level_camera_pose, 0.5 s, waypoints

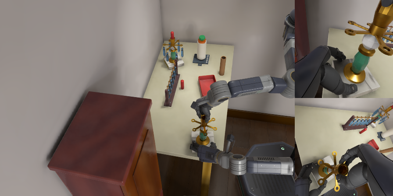R 149 1009 790, 8 98 -19, -41 20 89, 25, tips 16 27 124, 24 66 125, 6 67 125, -11 43 56, -22 42 51. L 146 1175 756, -1 64 77, 99 9 -7, 73, tips 21 -4 125, 24 -92 126, 9 -92 125, -10 -40 65, -21 -40 58. Base. Camera 1215, -8 73 68, 99 11 0
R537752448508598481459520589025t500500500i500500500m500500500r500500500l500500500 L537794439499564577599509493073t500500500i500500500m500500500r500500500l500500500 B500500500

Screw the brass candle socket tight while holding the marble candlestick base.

R537752448495598480521521595009t502521493i498489497m500491497l501499500 L537795439500564577599509493075t494502500i500501500m498500501
